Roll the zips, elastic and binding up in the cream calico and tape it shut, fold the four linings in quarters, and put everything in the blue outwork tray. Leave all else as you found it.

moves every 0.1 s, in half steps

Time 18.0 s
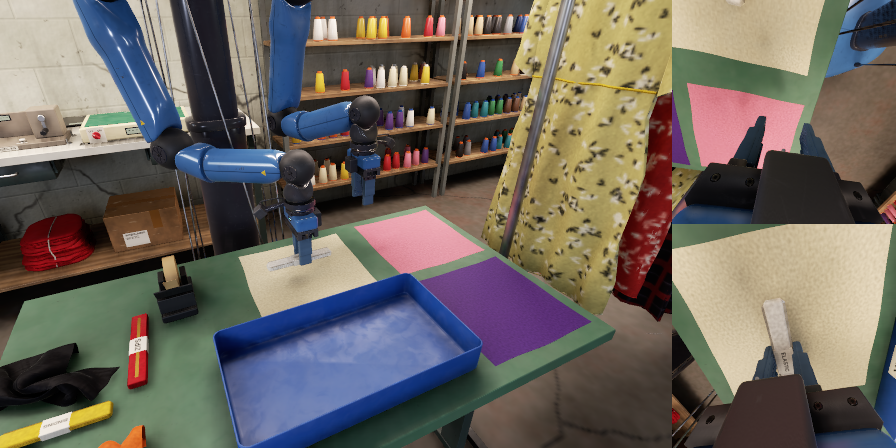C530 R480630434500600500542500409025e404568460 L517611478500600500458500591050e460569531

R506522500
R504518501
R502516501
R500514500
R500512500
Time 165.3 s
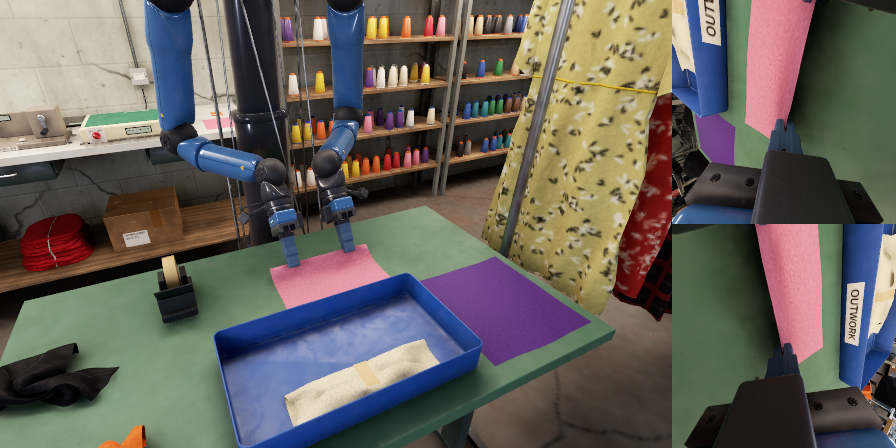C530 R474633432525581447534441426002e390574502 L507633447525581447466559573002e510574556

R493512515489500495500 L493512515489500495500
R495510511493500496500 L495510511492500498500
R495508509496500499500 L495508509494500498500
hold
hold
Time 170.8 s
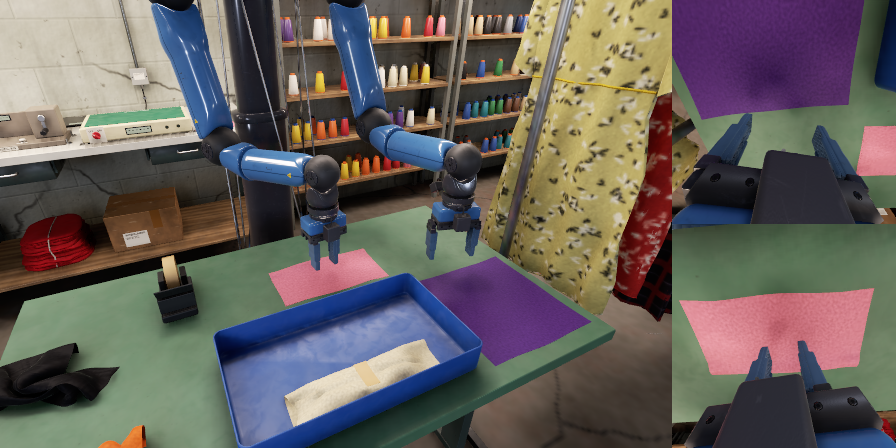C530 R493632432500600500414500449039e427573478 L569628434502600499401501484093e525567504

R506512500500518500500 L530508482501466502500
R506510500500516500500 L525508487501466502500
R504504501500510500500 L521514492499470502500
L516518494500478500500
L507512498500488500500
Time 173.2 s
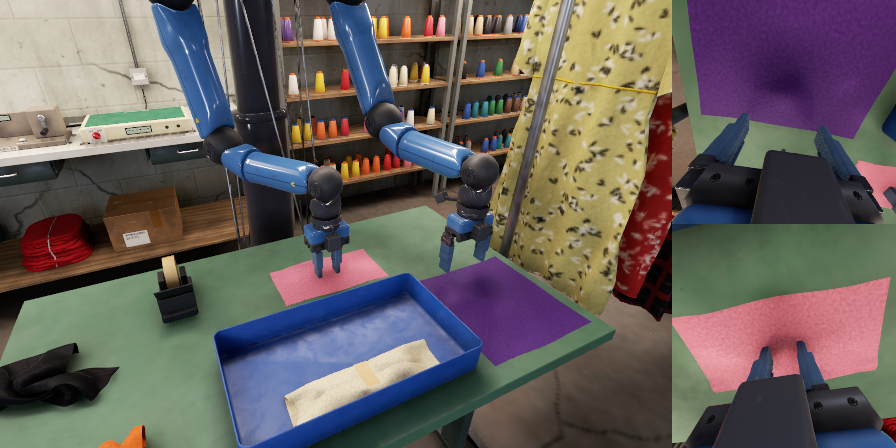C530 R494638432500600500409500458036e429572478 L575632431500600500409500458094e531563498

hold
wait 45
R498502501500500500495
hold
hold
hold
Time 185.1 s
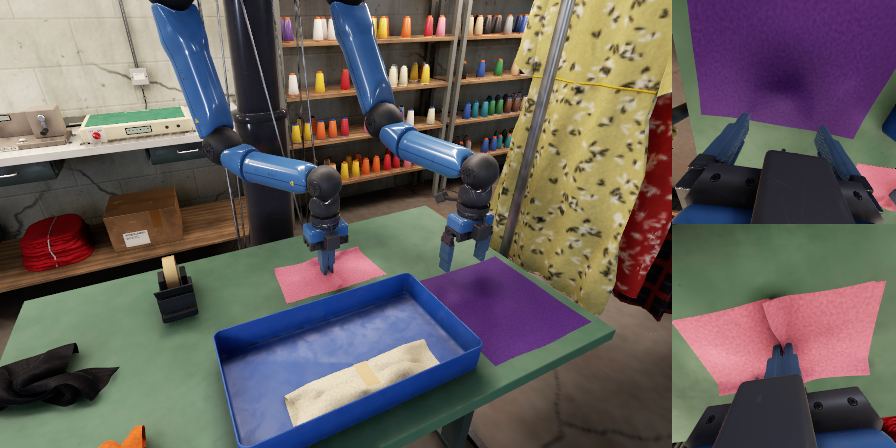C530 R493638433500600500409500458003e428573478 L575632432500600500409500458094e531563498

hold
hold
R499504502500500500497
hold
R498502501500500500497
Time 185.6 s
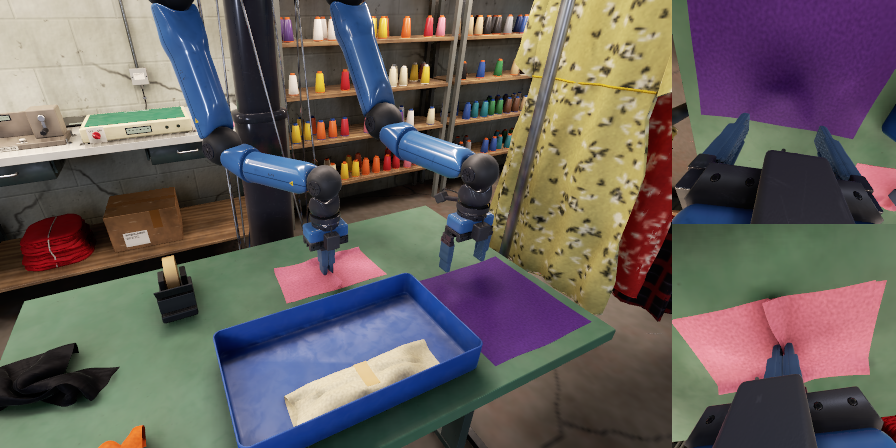C530 R493638433500600500409500458004e428573478 L574631432500600500409500458094e531563498

hold
hold
hold
hold
R499504502500498500504
hold
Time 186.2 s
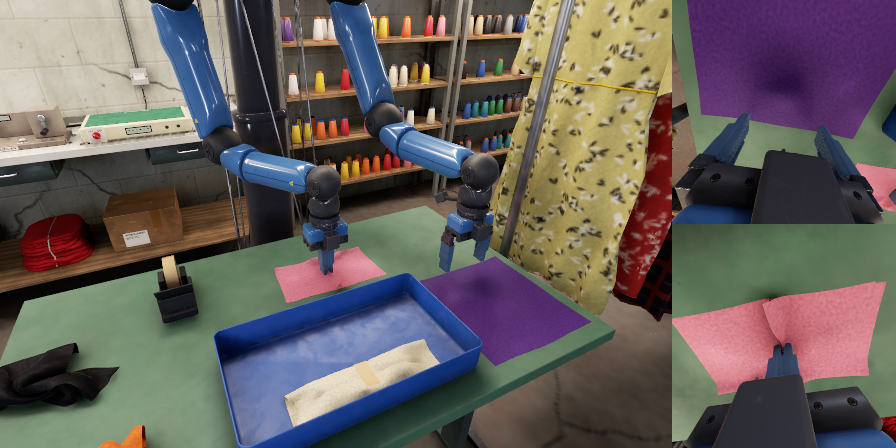C530 R493638434500600500410500457002e427573478 L574631431500600500409500458094e531563498

hold
R501502498502500501510
R502502494502500501517
R502504494
R501502496500500500510
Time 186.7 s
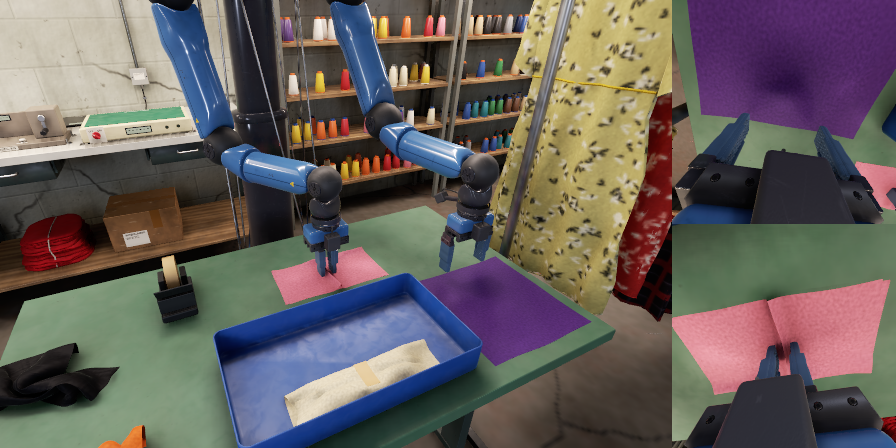C530 R494638433500600501410500457026e428573478 L575632432500600500409500458094e531563498

R501502496
R501502496500502500509
hold
R498500499500500500512
R497494503
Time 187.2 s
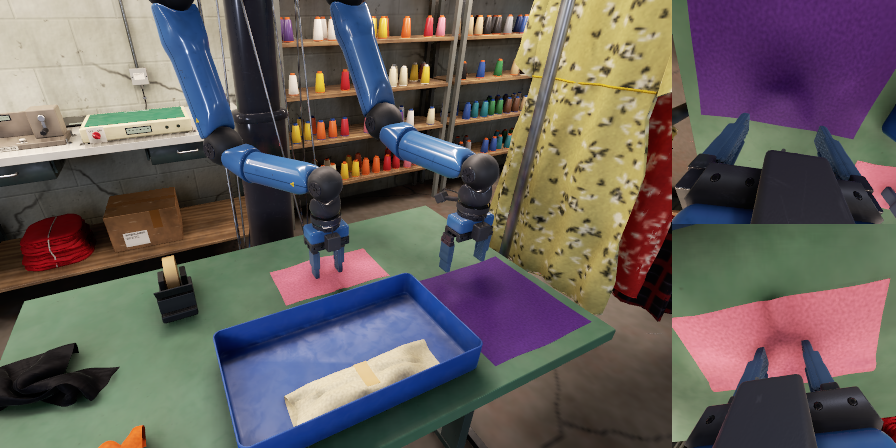C530 R494638432500600501409500458049e428572477 L575632431500600500409500458094e531563498

R496486507500500500511
R495480511
R493480515500500500506 L500498500
R492486519
R489494522500500500507
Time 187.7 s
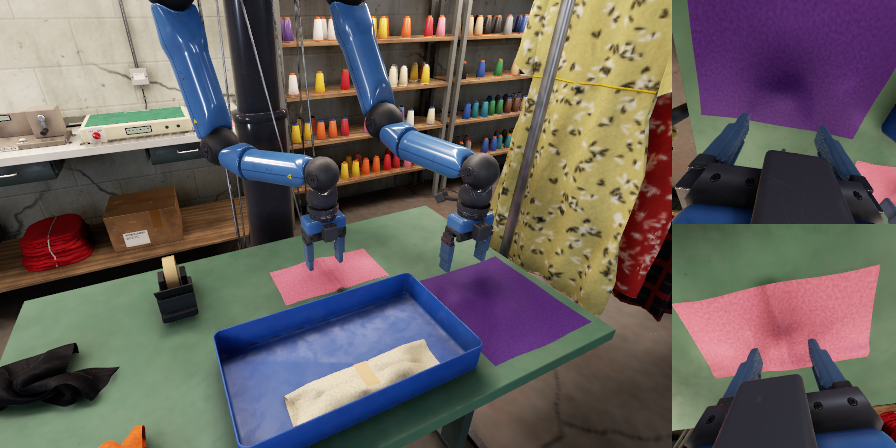C530 R492634436500600501409500458073e426573480 L575631431500600500409500458094e531563498

R489498524
R488498528500500500507
R489498522
R491500516
R495502509
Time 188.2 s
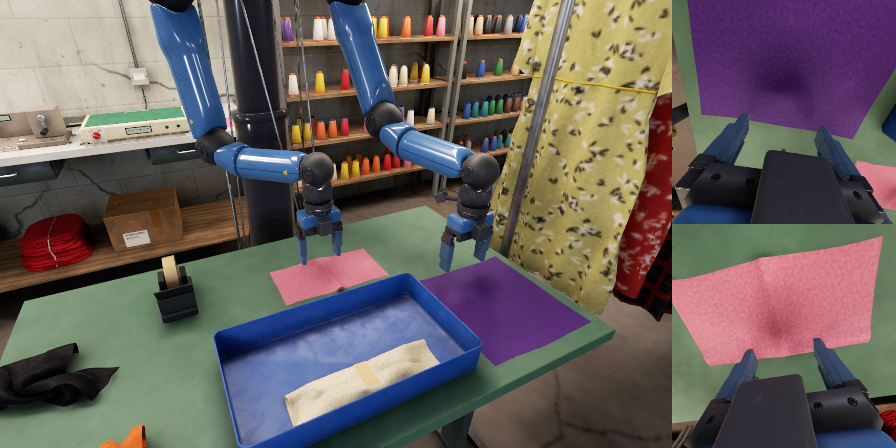C530 R489634442500600500409500458080e421575484 L575631431500600500409500458094e531563498

R499506504
R499510502
R500514500
R500518500
R500518500
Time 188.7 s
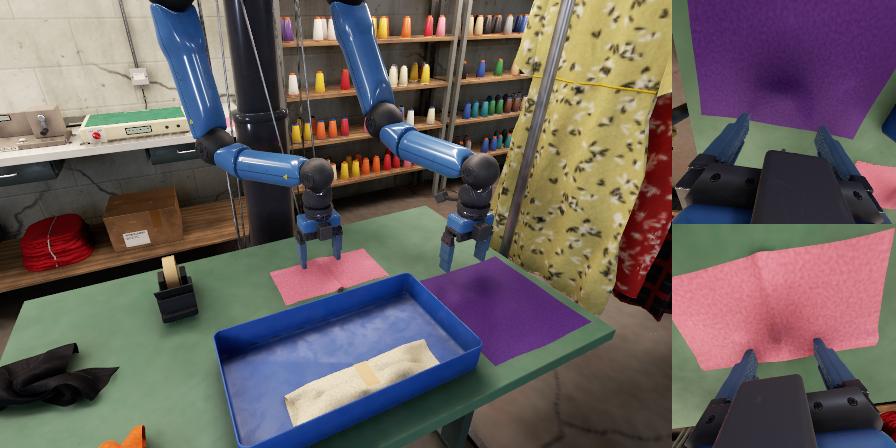C530 R489637442500600501409500458080e421575484 L575631431500600500409500458094e531563498

R499510502
hold
L500500500
hold
R500502500
hold
hold
R500502500500500500495
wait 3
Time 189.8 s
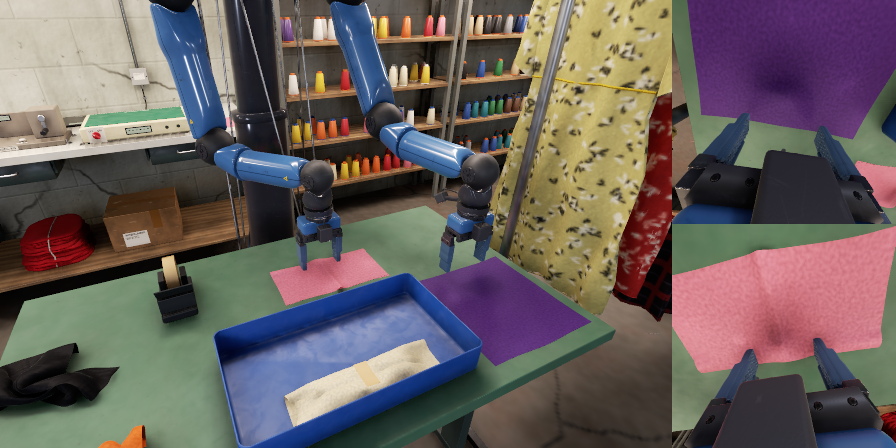C530 R489638442500600500409500458080e421575484 L575631431500600500409500458094e531563498

hold
R500502500500500500495
hold
R500502500500500500495
hold
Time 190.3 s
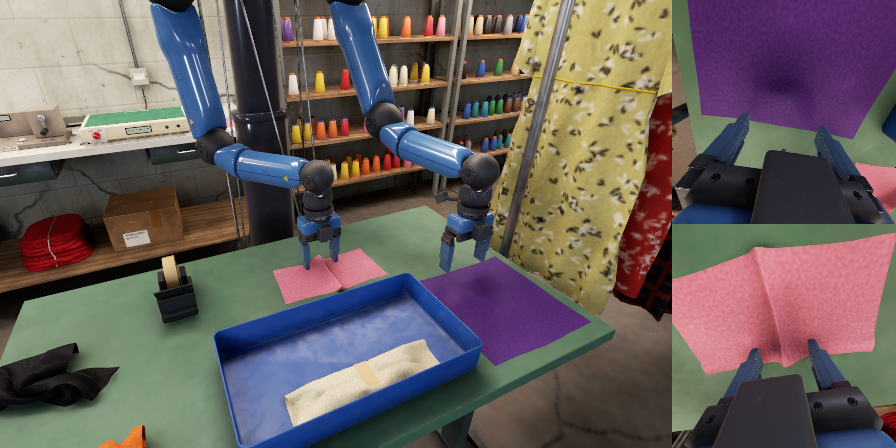C530 R489638442500600500409500458066e421575484 L575631431500600500409500458094e531563498

R498502501500500500495
hold
R500502500502500501495
hold
R500502500500500500496
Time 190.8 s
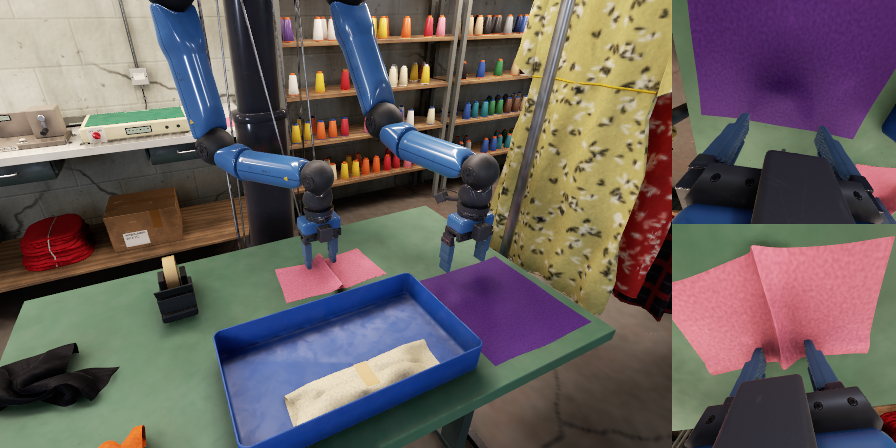C530 R489638442500600501409500458056e421575484 L575631431500600500409500458094e531563498

hold
hold
R500502500500500500495
hold
R498502501500500500495
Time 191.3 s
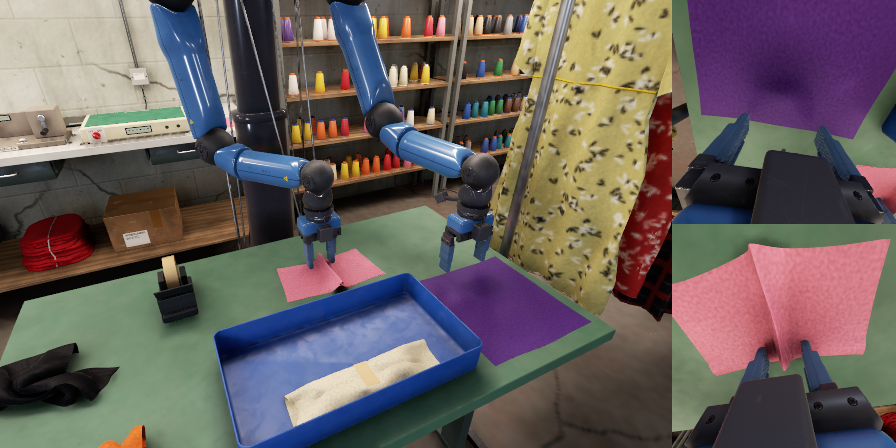C530 R489638442500600500409500458047e421575484 L575631431500600500409500458094e531563498

hold
R500502500500500500495
hold
R500502500500500500495
hold
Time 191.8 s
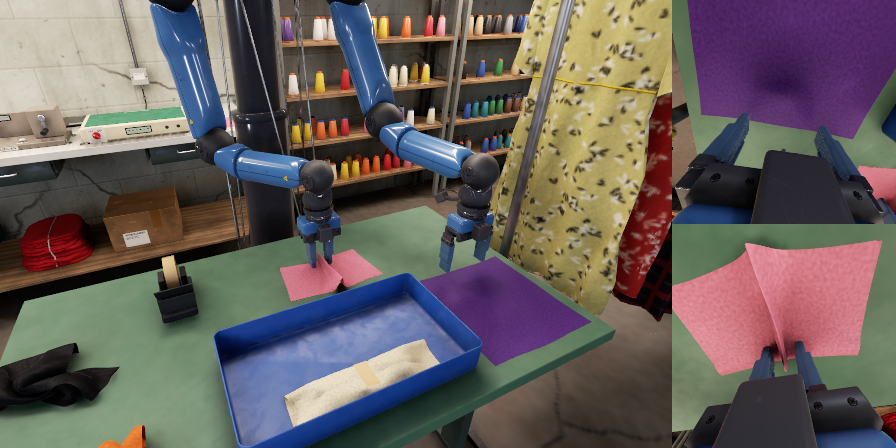C530 R489638442500600500409500458032e421575484 L575631431500600500409500458094e531563498

R499502502502500501495
hold
R498502499500500500497
hold
hold
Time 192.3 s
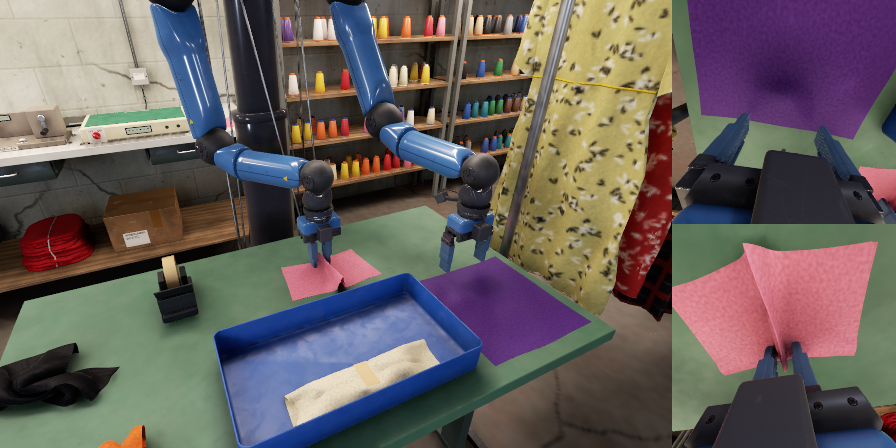C530 R489638442500600500409500458024e421575484 L575631431500600500409500458094e531563498

hold
R501498496
R502494492
R507496485
R510498480
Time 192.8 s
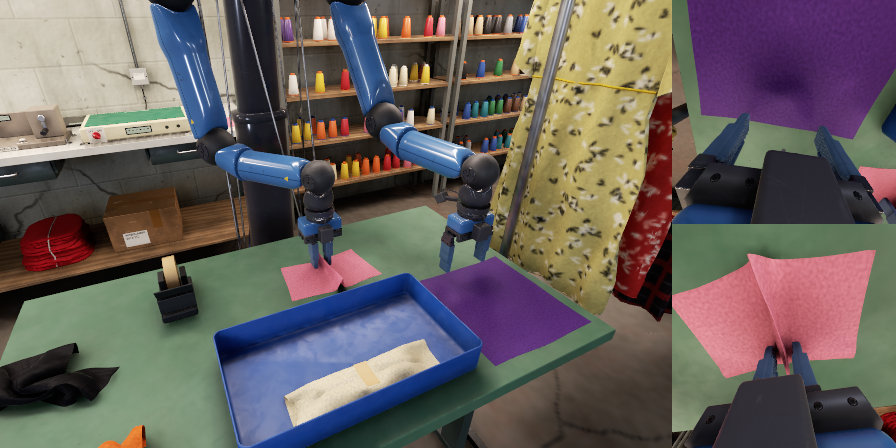C530 R490638440500600500409500458024e422574483 L575631431500600500409500458094e531563498

R512498474
R512498472
R514498473
R511500476
R508500481
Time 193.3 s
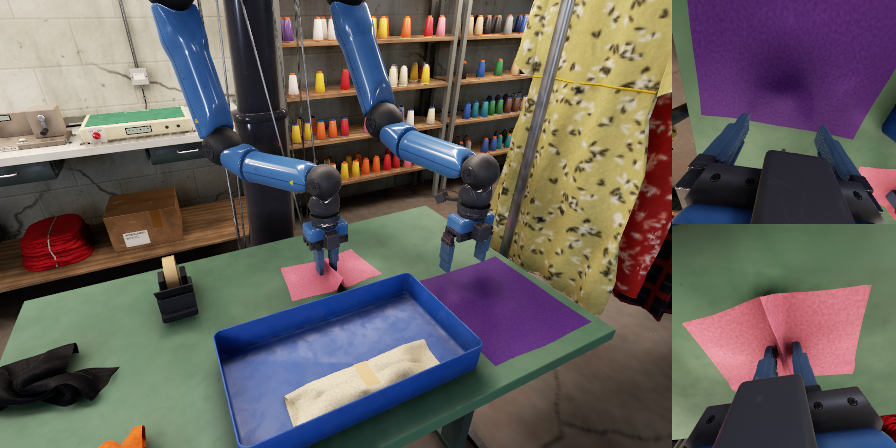C530 R494637433500600500409500458024e428573478 L575632431500600500409500458094e531563498

R503502489
R504502495
hold
hold
R500500500500500500495
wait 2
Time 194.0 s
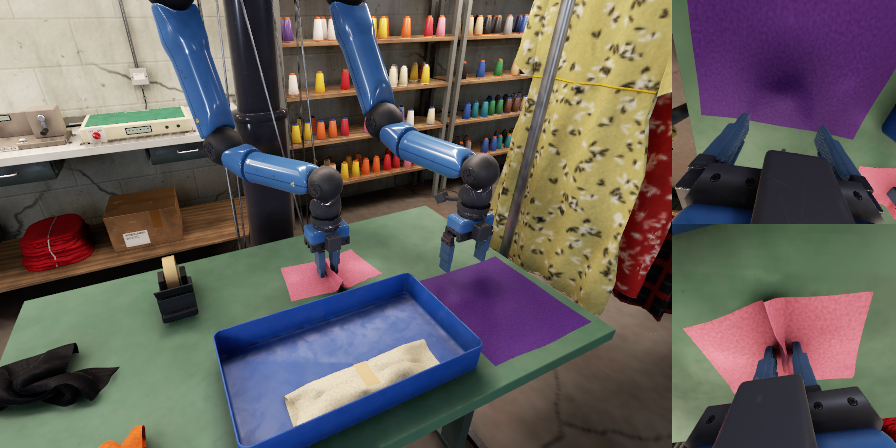C530 R494638432500600500409500458024e429572477 L575632431500600500409500458094e531563498

hold
hold
R499498502500500500495
hold
R500500500500500500495
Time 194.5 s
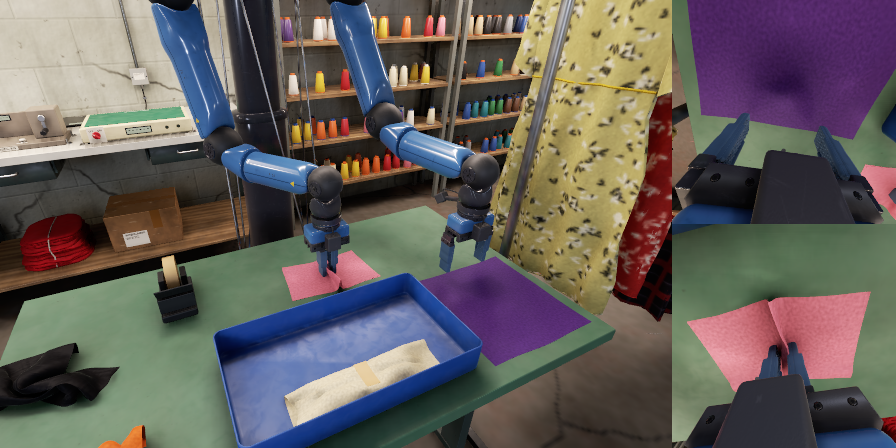C530 R494638432500600500409500458009e429572477 L575632431500600500409500458094e531563498

hold
R498500499500500500497
hold
hold
hold
R500502500500500500497
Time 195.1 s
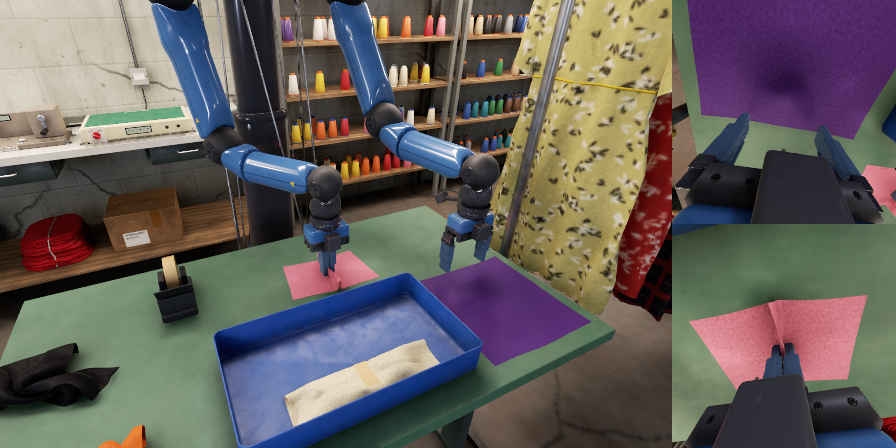C530 R494638432500600500409500458006e429572477 L575632431500600500409500458094e531563498

hold
hold
R499500502500500500504
hold
hold
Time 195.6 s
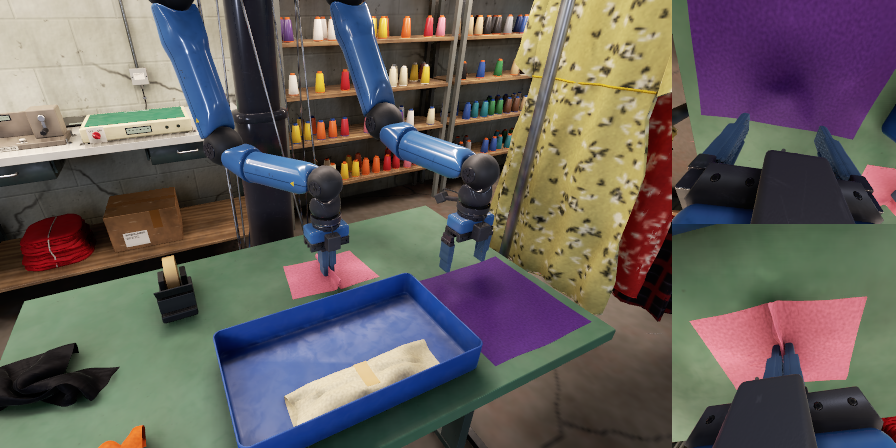C530 R494638432500600500409500458006e429572477 L575632431500600500409500458094e531563498

hold
hold
hold
hold
hold
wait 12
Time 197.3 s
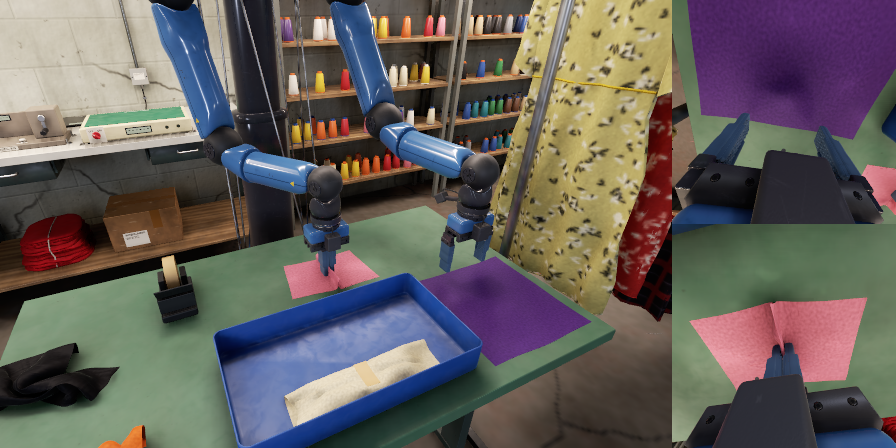C530 R494638432500600500409500458003e429572477 L575632431500600500409500458094e531563498

R500494500500500500504
R500488500
R500484500
R502482501
R502478499
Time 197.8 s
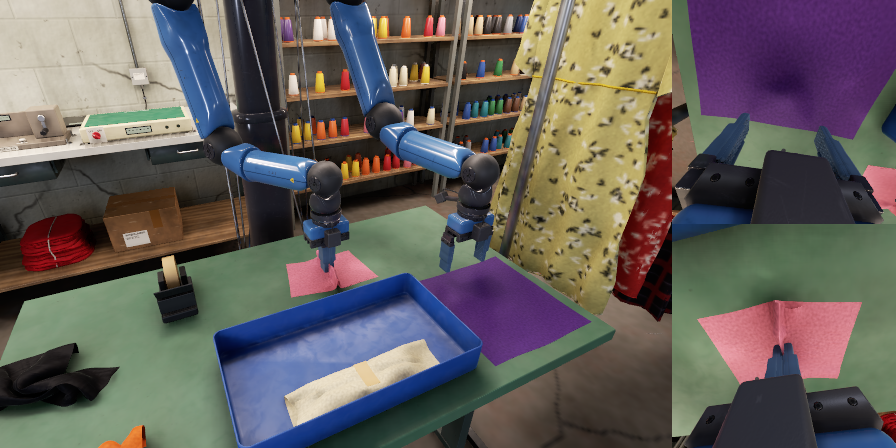C530 R494634432500600500409500458003e428572477 L575632431500600500409500458094e531563498

R502476499
R502472499
R502470499
R504466499
R504462499
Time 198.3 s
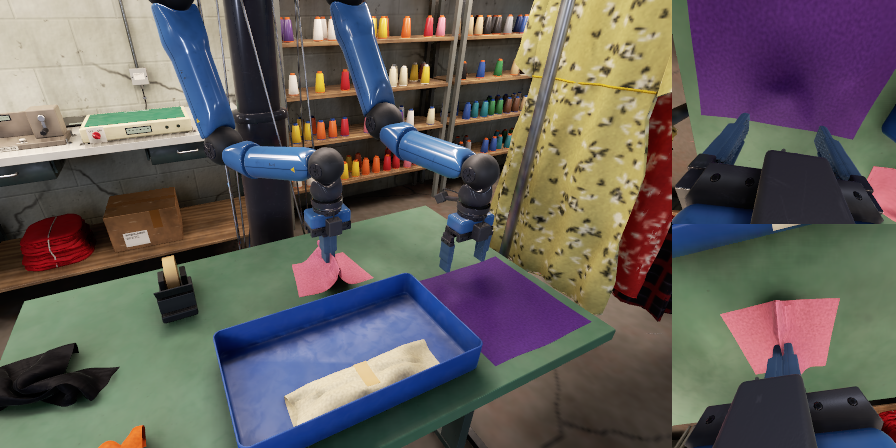C530 R495627431500600500409500458003e429572477 L575632431500600500409500458094e531563498

R506460500
R508460500
R509462498
R511464497
R513466498
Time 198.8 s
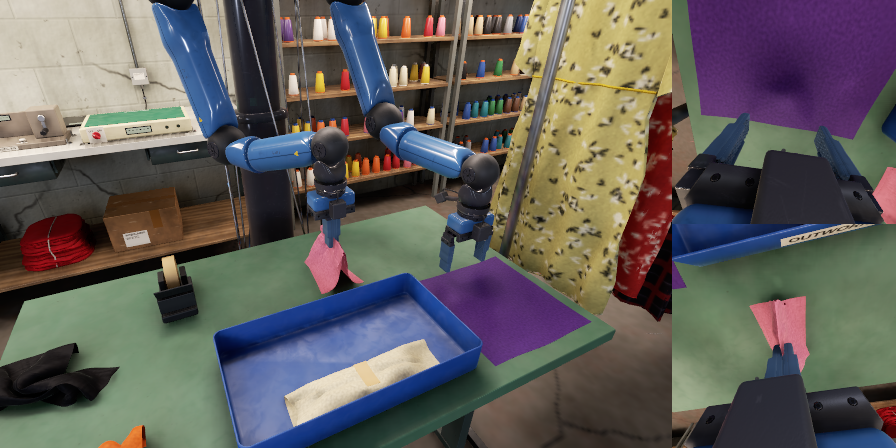C530 R497616431500600500409500458003e432571475 L575632431500600500409500458094e531563498

R513468498
R518470495
R523470494
R525472495498500499500
R527472494
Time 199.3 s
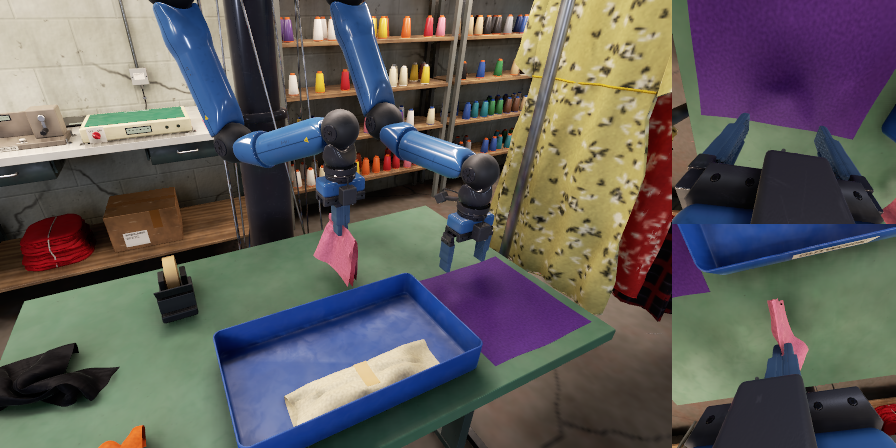C530 R503608430500600500409500458003e438569472 L575632431500600500409500458094e531563498

R531472493
R534474491
R536476492
R536478492498500499500
R523486494
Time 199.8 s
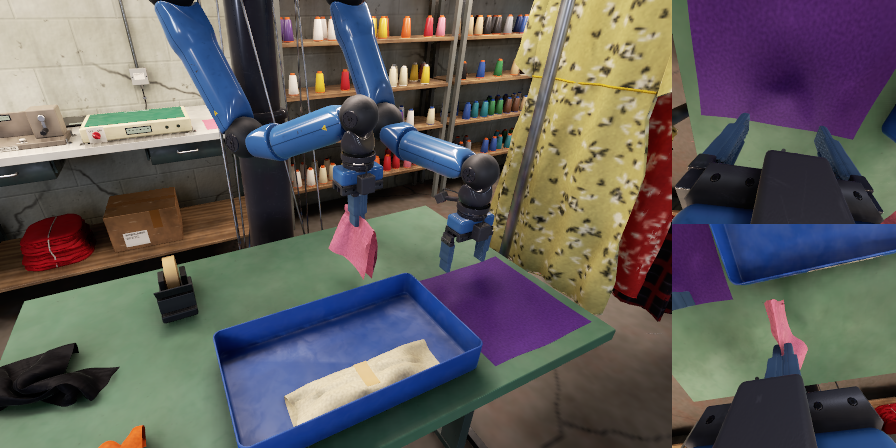C530 R512601427500600499409500458003e446564468 L575632431500600500409500458094e531563498

hold
hold
hold
hold
hold
